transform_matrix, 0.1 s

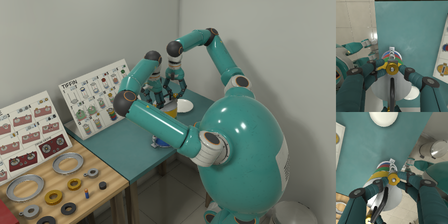R 343 -146 1105, -1 -1 -100, -99 -16 1, 16, tips 0 -15 144, 12 19 146, -12 17 146. L 390 -14 1103, 1 0 -100, 92 -39 1, 28, tips 0 23 145, 12 -24 148, -12 -20 146. Base. Camera -191 1120 1945, 34 -75 -57, -91 -41 0
right matrix: 0.160 -0.987 -0.012 0.343 -0.987 -0.160 -0.015 -0.146 0.013 0.015 -1.000 1.105; gripper: 0.016; thumb: 0.000 -0.015 0.144; index: 0.012 0.019 0.146; middle: -0.012 0.017 0.146
left matrix: 0.388 0.922 0.005 0.390 0.922 -0.388 -0.003 -0.014 -0.001 0.006 -1.000 1.103; gripper: 0.028; thumb: 0.000 0.023 0.145; index: 0.012 -0.024 0.148; middle: -0.012 -0.020 0.146
base: 0.000 0.000 0.000

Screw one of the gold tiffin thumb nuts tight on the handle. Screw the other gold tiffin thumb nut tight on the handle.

right matrix: 0.158 -0.987 -0.011 0.343 -0.987 -0.157 -0.014 -0.146 0.012 0.013 -1.000 1.105; gripper: 0.001; thumb: 0.000 0.014 0.128; index: 0.012 -0.005 0.135; middle: -0.012 -0.007 0.135
left matrix: 0.339 0.941 0.005 0.389 0.941 -0.339 -0.002 -0.015 0.000 0.006 -1.000 1.103
